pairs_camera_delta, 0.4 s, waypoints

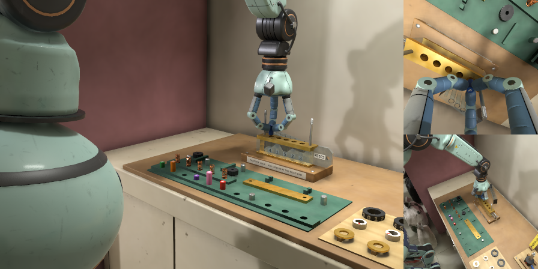R 171 -10 1027, -1 97 25, -70 -19 69, 7, tips 0 -13 132, 10 5 132, -10 6 132. Base. Camera 341, 1 -97 -26

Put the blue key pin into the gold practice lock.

position x=+1 y=+12 z=+4 grip=-7 thumb thumb_x=+0 thumb_y=+4 thumb_z=-2 index index_x=-7 index_y=-3 index_z=-5 middle middle_x=+6 middle_y=-4 middle_z=-4 | base forward=+0 left=+0 turn_left=+0.0
